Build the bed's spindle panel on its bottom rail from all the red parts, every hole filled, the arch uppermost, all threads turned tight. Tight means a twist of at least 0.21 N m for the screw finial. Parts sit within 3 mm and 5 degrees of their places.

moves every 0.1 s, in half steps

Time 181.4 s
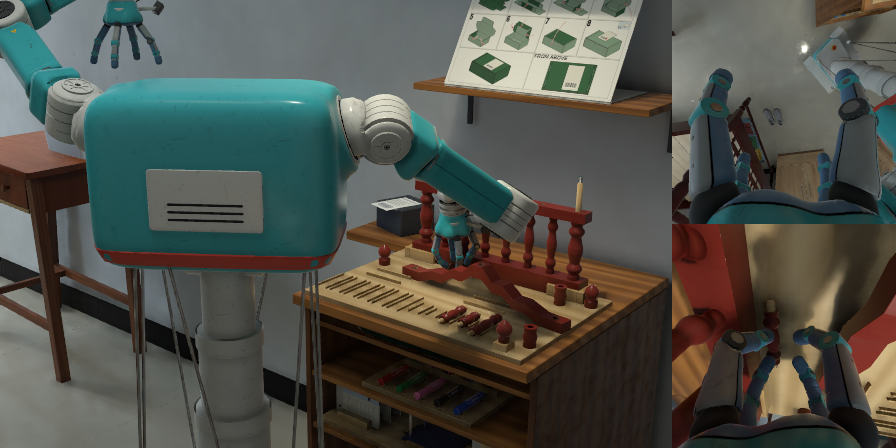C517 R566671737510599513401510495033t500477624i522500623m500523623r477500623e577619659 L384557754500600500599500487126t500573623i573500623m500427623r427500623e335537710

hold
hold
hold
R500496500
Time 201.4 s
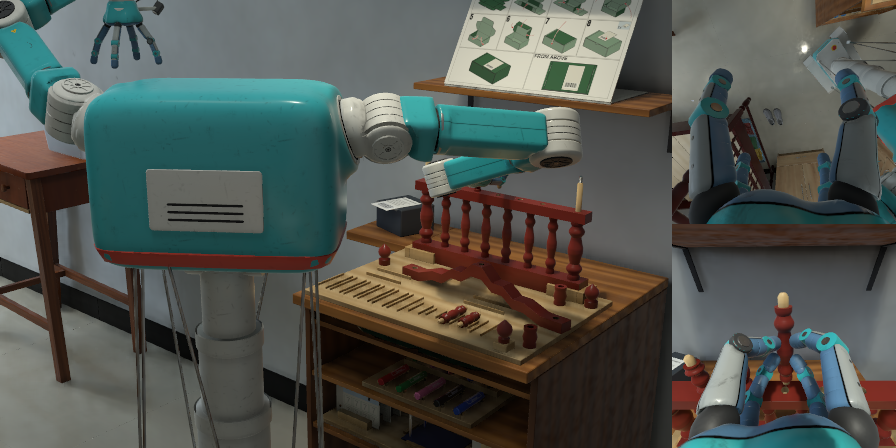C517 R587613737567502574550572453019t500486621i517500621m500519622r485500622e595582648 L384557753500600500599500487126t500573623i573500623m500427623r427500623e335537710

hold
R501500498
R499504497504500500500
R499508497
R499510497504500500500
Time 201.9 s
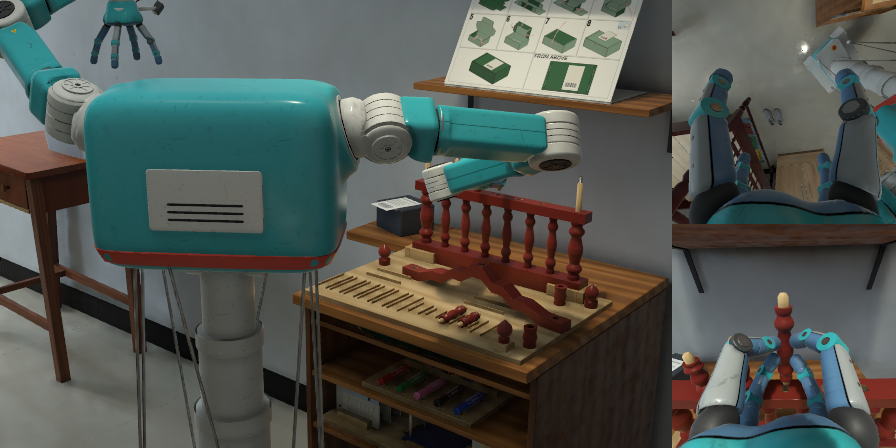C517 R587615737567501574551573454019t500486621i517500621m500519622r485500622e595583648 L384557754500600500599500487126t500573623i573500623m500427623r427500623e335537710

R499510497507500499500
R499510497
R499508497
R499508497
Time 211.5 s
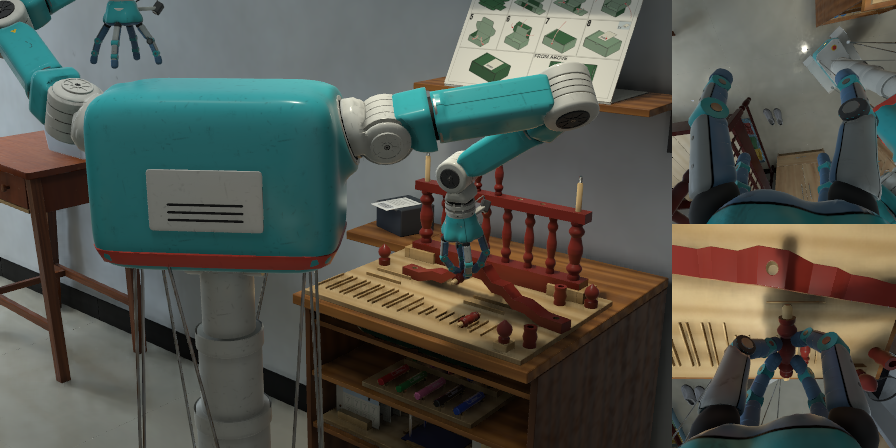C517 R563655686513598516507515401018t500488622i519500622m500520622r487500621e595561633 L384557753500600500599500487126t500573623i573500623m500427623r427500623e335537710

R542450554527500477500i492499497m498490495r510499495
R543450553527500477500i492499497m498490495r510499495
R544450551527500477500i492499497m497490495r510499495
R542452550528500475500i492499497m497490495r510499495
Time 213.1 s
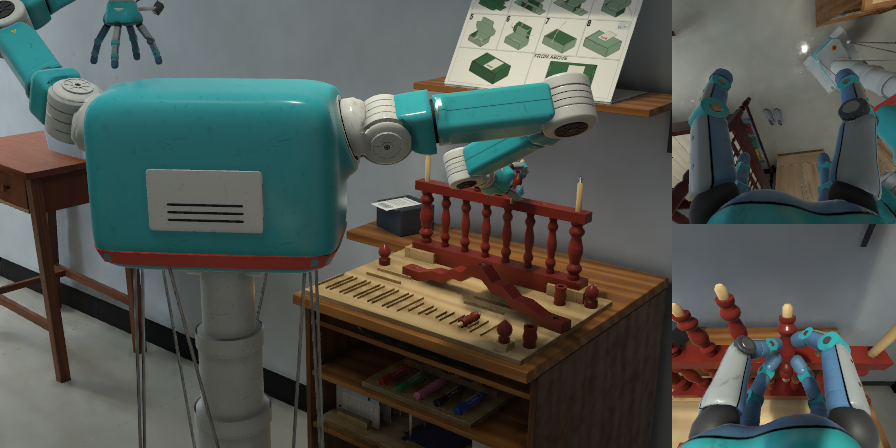C517 R593620723563530571538568437018t500489622i519500622m500520621r487500622e596565635 L384557753500600500599500487126t500573623i573500623m500427623r427500623e335537710

R515478521527500477500t499505497i493499497m497489495r511499494e502538516
R510486517525500476500t499505497i493499497m497489495r511499494e502542516
R507490514522500479500t499505497i493499497m497489495r511499494e502540516
R507494509518500484500t499505498i493499498m496489495r511499494
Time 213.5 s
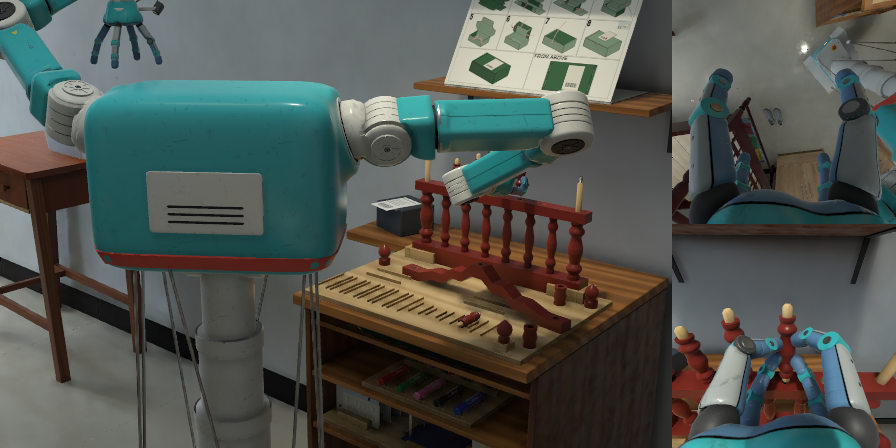C517 R596616728567503575551571451018t500489621i519500622m500520621r487500622e596573638 L384557754500600500599500487126t500573623i573500623m500427623r427500623e336537710

R505494504514500488500t499505498i493499498m496489495r511499494
Rt499505498i493499498m496489495r511499494
Ri493499497m496489495r511499494
Ri494499497m496489495r511499494
Ri494499497m496489495r512499494
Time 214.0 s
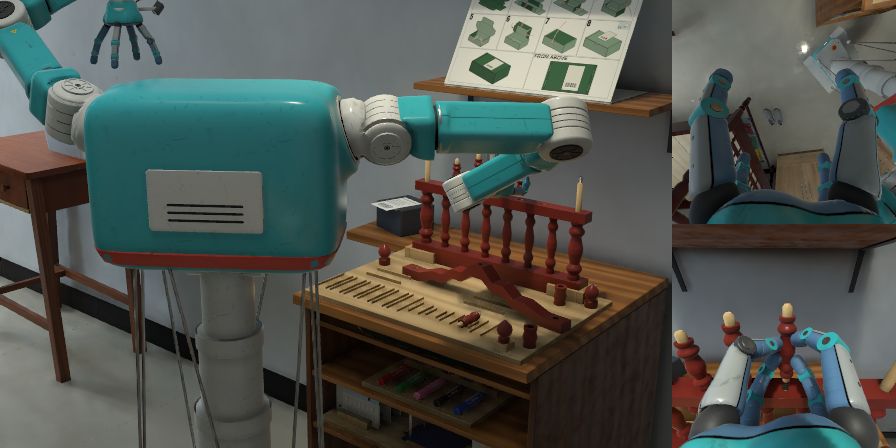C517 R597616728567498574553571454018t500489622i519500622m500520621r487500622e596576639 L384557753500600500599500487126t500573623i573500623m500427623r427500623e335537710

Rt499505497i494499497m496489495r512499494
R498502499503500497500t499505497i494499497m496489494r512499493
R498508499506500496500t499505497i494499497m496489494r512499493
R499512497507500494500t499505497i494499497m496489494r512499493
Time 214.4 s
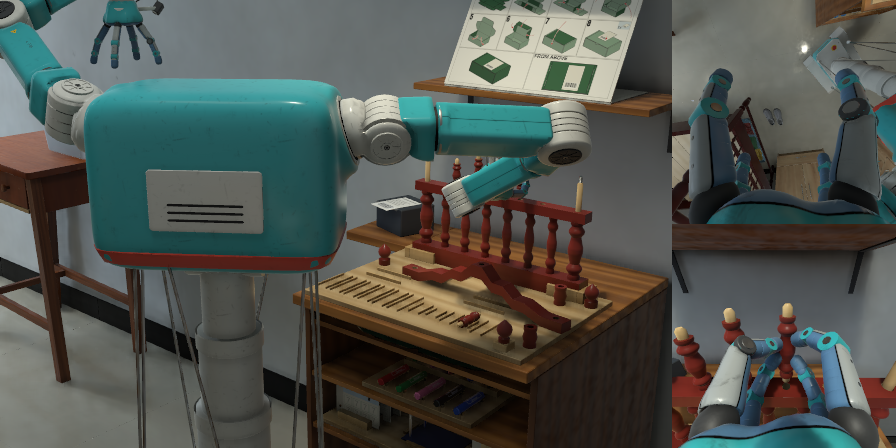C517 R597617728567494574555571456018t500489622i519500622m500520621r487500622e596578640 L384557754500600500599500487126t500573623i573500623m500427623r427500623e336537710

R499510497507500494500t499505498i494499498m496489495r512499494
R499508497506500496500t499505498i494499498m496489495r512499494
R500508500503500497500t499505498i494499498m496489495r512499494
R500510500t499505497i494499497m496489494r512499493
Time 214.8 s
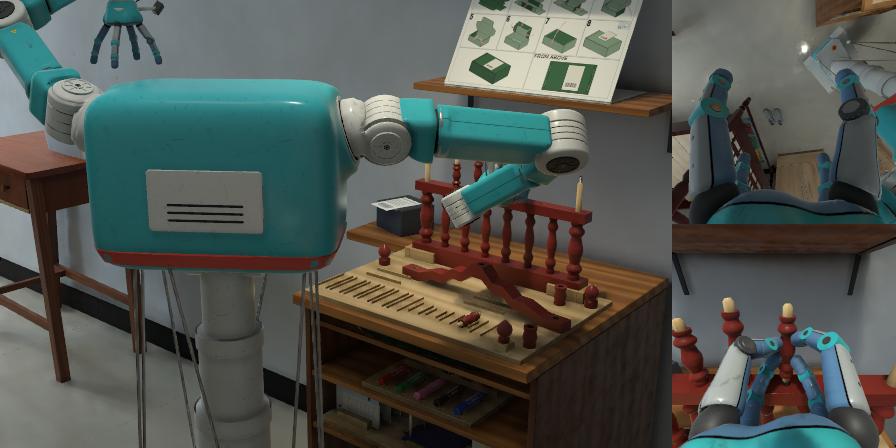C517 R597619728567490574557571459018t500489622i519500622m500520621r488500622e596582640 L384557753500600500599500487126t500573623i573500623m500427623r427500623e336537710

R499510497t499505497i494499497m496489495r512499493
R499508497t499505497i494499497m496489495r512499493
R501508498t499504498i494499498m496489495r512499494
R501510498t499504498i494499498m496489495r512499494
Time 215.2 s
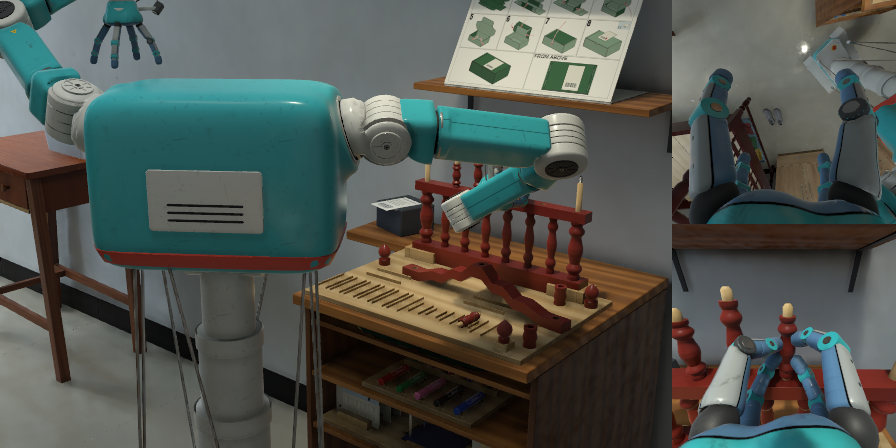C517 R597622728567490574557571459018t500489622i519500622m500520621r488500622e596584641 L384557753500600500599500487126t500573623i573500623m500427623r427500623e336537710

R500508500t499504498i494499498m496489495
R500504500t499505498i494499497m496489495r512499493
Rt499505498i493499497m496489495r512499493
R499500497t499505498i493499497m496489495r512499493
Rt499506497i491499496m496487494r513499492
Rt499505497i493499497m497489495r511499494
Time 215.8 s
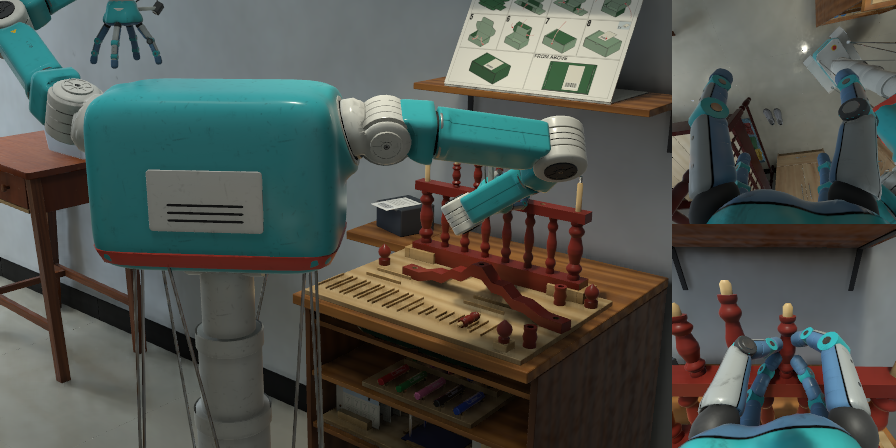C517 R596623728566490574557571459017t500489622i519500622m500520621r488500622e595585641 L384557753500600500599500487126t500573623i573500623m500427623r427500623e336537710

Rt500502499i497500499m499496498r504500498
Rt500499500i501500500m500501500r499500500
Rt500498500i502500500m500502500r498500500
Rt500496500i504500500m500504500r496500500
Rt500489501i507500501m500508501r490500501
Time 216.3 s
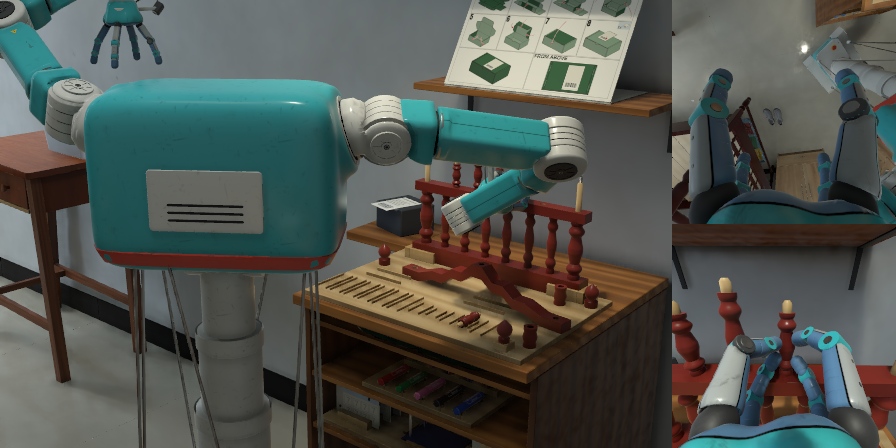C517 R596623728567490574557571458021t500487622i521500622m500521621r486500622e595585641 L384557753500600500599500487126t500573623i573500623m500427623r427500623e336537710

Ri505500501m500509502r490500501
Rt500492501i501500501m500508502
Rm500508502
Rt500498500i499500500m500508501
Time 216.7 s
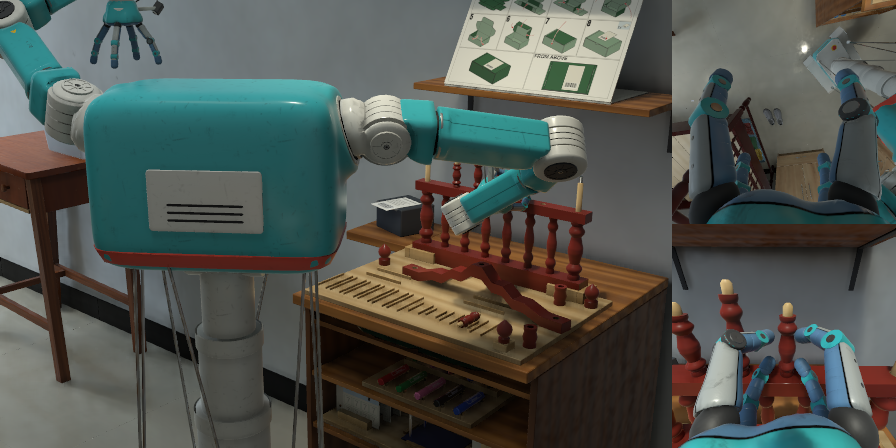C517 R596623728567490574557571459038t500477623i524500623m500527623r477500623e595585641 L384557753500600500599500487126t500573623i573500623m500427623r427500623e336537710

Rm500508501r499500501
Rt500499500m500508501
Rm500508501
Rm500508501
Rm500509501
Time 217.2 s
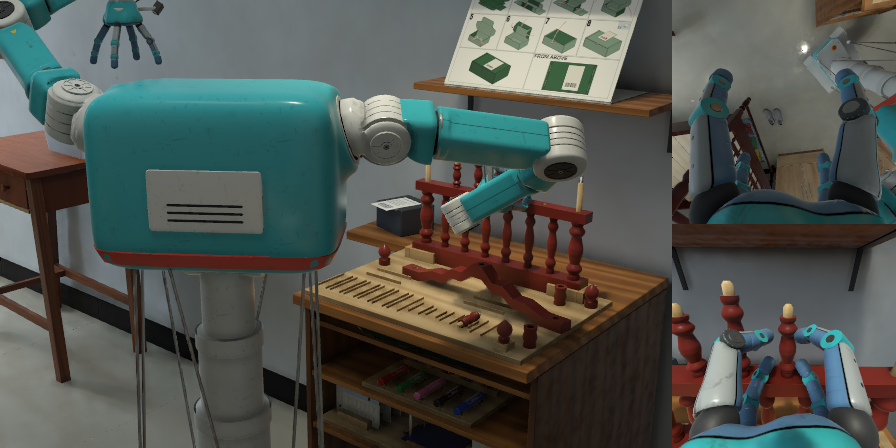C517 R596623728567490574557571459040t500476623i524500623m500529623r476500623e595585641 L384557753500600500599500487126t500573623i573500623m500427623r427500623e336537710

R500500496
R490498483m500509501
R478498469
R471504460492500508500m500503500
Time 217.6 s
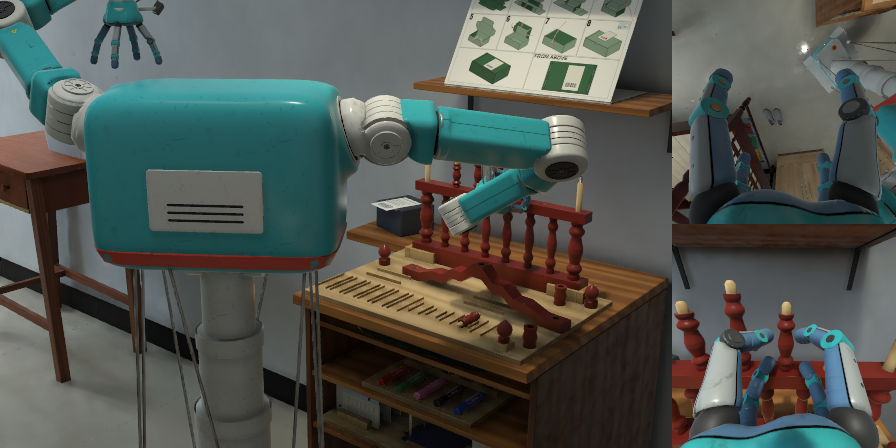C517 R594623725567490574557571458047t500476623i524500623m500536624r476500624e596585640 L384557754500600500599500487126t500573623i573500623m500427623r427500623e336537710

R473510456484500517500m500494500
R482518464478500521500m500490499
R491524475476500522500m500489499
R498528480473500523500
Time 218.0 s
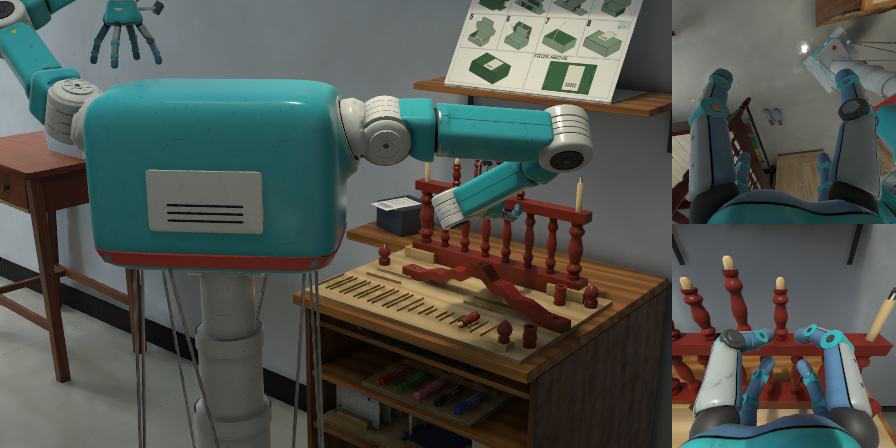C517 R590628718566511574547571448041t500476623i524500623m500529623r476500624e596579636 L384557753500600500599500487126t500573623i573500623m500427623r427500623e336537710

R498528480472500525500m500495500
R496526479472500525500
R495528476472500525500
R492528473473500523500
